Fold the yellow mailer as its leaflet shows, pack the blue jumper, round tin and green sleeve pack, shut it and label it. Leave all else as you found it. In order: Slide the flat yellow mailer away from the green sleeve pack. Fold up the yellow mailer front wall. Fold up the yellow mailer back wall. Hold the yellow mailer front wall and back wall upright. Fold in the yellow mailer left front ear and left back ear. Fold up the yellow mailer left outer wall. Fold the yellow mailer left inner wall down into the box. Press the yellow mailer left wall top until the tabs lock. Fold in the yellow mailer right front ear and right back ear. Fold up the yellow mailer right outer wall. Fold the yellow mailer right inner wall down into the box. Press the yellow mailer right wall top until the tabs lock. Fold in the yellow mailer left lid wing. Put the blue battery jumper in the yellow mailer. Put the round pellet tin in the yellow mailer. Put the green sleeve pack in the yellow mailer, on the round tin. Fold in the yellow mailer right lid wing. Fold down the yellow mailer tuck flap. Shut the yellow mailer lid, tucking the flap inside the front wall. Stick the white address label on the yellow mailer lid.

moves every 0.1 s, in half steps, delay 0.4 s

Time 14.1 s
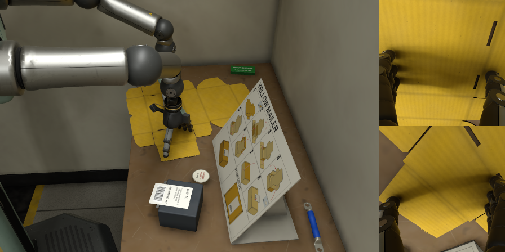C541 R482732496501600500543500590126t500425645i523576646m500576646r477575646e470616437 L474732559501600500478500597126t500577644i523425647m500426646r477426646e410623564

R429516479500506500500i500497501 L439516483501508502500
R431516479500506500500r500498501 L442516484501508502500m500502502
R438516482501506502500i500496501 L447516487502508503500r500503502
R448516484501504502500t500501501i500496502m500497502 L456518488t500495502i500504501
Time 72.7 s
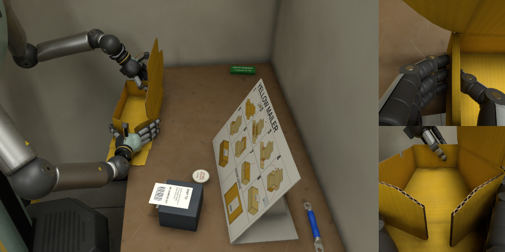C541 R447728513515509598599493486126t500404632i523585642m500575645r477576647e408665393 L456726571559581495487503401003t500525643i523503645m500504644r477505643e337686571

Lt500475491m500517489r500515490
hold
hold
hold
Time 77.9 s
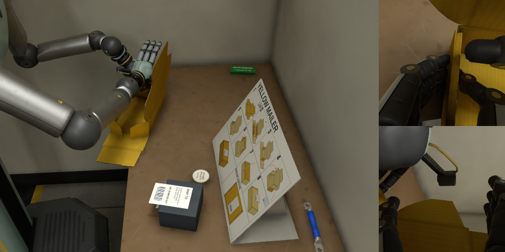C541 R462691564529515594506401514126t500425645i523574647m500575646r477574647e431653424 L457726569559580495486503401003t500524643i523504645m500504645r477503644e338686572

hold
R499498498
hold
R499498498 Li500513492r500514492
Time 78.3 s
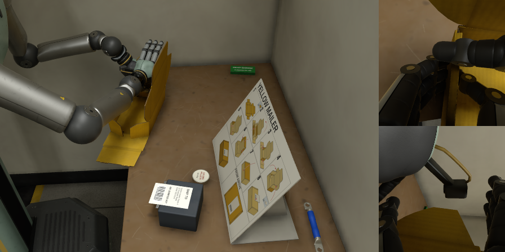C541 R463694569529515595505401514126t500425645i523574647m500574647r477574647e430655430 L457726569559580495486503401003t500524643i523504645m500504645r477503644e338686572

R499498496
hold
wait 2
R497500500
R499506498
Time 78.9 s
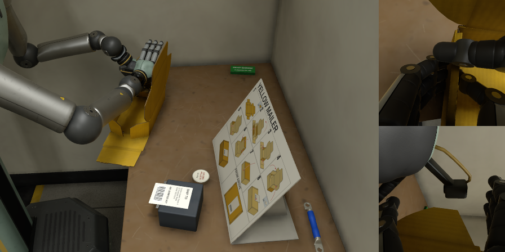C541 R463694569529515595505401514126t500425645i523574647m500574647r477574647e430655430 L457726569559580495486503401003t500524643i523504645m500504645r477503644e338686572

R499512498
R500514500
R498512501
R497514500
R497518500t500497499
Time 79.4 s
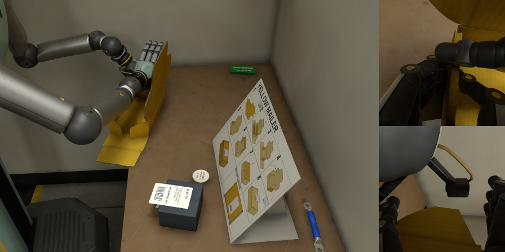C541 R463695569529515595505401514126t500425645i523574647m500574647r477574647e429655430 L457726569559580495486503401003t500524643i523504645m500504645r477503644e338686572

R497522500 Lt500474488r500515491
R497524500t500493497
Rt500490496
Rt500487495
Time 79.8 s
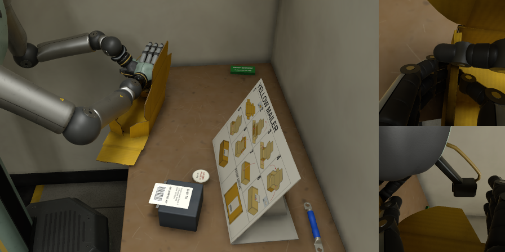C541 R463696569529515595505401514126t500429647i523574647m500574647r477574647e429656431 L457726569559580495487504401003t500524643i523504645m500503645r477503644e338686572

Rt500484494
Rt500483493
R499520498t500483492
R499526498t500483491
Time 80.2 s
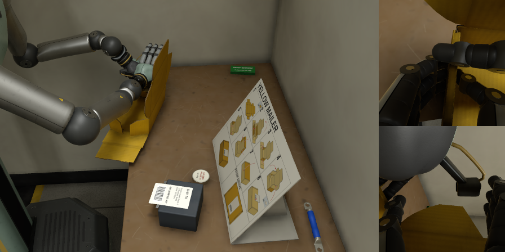C541 R463697569529515594505401514123t500433648i523574647m500574647r477574647e428657431 L457726570559580495487504401003t500524643i523503645m500503645r477503644e338686572

R499532498
R498536497t500481489
R498542497t500478488 L495514496t500475489i500515491m500515491
R498544497t500475487
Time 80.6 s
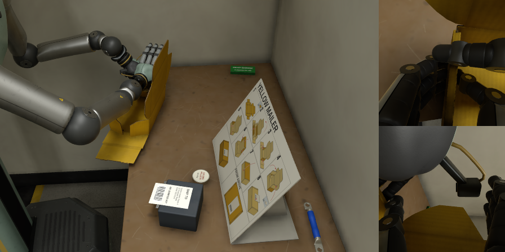C541 R463697569529515595505401514126t500430648i523574647m500574647r477574647e428657431 L457726570559580495487504401003t500524643i523503645m500503645r477503644e338686572

R498546497t500471485
R499548496t500469483
R498548494t500467482
Rt500463480 L494514492
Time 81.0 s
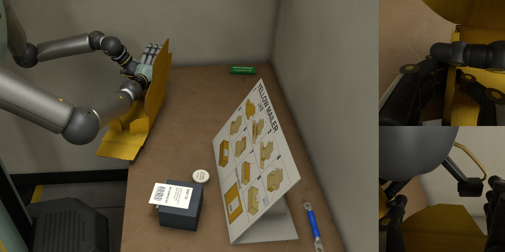C541 R463698569529514595505401514121t500436649i523574647m500574647r477574647e428657432 L457726570559580495487504401003t500524643i523503645m500503645r477503643e338686572

Rt500461479 Li500517490
Rt500461478 L494516492
Rt500462478
hold
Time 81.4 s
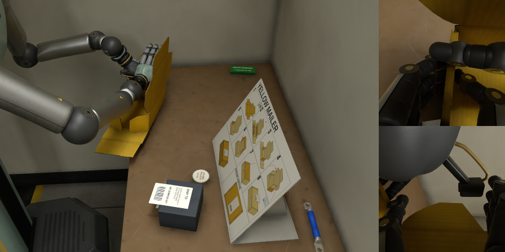C541 R463698570529514595504401514119t500437649i523574647m500574647r477574647e428658433 L457727570560580495487504401003t500524643i523502646m500503645r477503643e338686572

hold
Rt500465479
hold
hold
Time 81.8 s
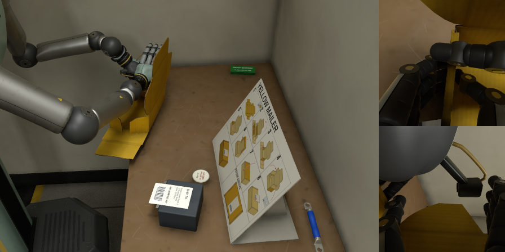C541 R463697570529514595504401514123t500434648i523574647m500574647r477574647e428657433 L457727570560580495487504401003t500524643i523502646m500503645r477503643e338686572

hold
L495518494
hold
Rt500466480
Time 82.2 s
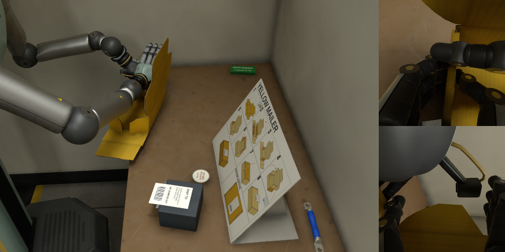C541 R463697570529514595504401514124t500433647i523574647m500574647r477574647e428657433 L457727570560580496487504401003t500524643i523503645m500503645r477503643e338686572

hold
hold
R502506496497500502500t500486493i500497500m500497500r500497500
R500504490496502501500t500498497i500494500m500494500r500494500
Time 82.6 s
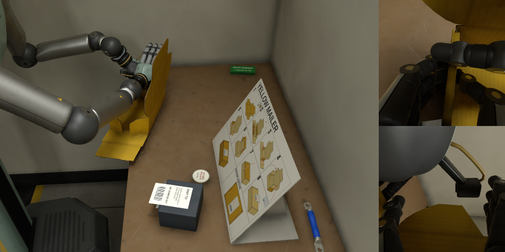C541 R463697569529514595504401514124t500433647i523574647m500574647r477574647e428657433 L457727570560580496487504401003t500524643i523503645m500503645r477503643e338686572

R501492484500502500500t500507499i500491500m500491500r500491500 Li500513492
R498476471498502501500t500511500i500490500m500490500r500490500 L494516499t500472488m500513493r500512494
R494464446502502503500t500509500i500490500m500490500r500490500e508480441 L494514499
R488474419505502506500t500507500i500490500m500490500r500490500e500482417
R488484401505502514500t500505500i500490500m500490500r500490500e488486406 L494512499
